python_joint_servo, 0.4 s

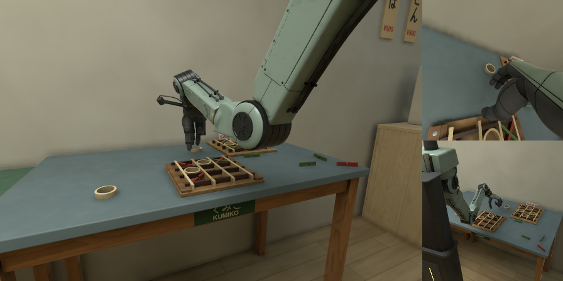R joints -3 24 89 -25 -85 40, 710 -39 77, -1 0 -100, 75 -66 0, 65, tips 19 14 149, 31 98 150, 8 99 150, -13 49 79. Torso joints 676. Base. Camera -47 322 278, 84 -50 -22, -51 -86 0
arm.servo_j([-0.053, 0.410, 1.552, -0.436, -1.484, 0.699])
arm.gripper.move(0.065)
arm.move_thumb(0.019, 0.014, 0.149)
arm.move_index(0.031, 0.098, 0.150)
arm.move_middle(0.008, 0.099, 0.150)
arm.move_ring(-0.013, 0.049, 0.079)
torso.move(0.676)
base.move(0.000, 0.000, 0.000)

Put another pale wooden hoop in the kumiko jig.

arm.servo_j([0.088, 0.602, 1.219, -0.260, -1.224, 0.421])
arm.gripper.move(0.067)
arm.move_thumb(0.020, 0.014, 0.149)
arm.move_index(0.031, 0.099, 0.150)
arm.move_ring(-0.013, 0.048, 0.079)
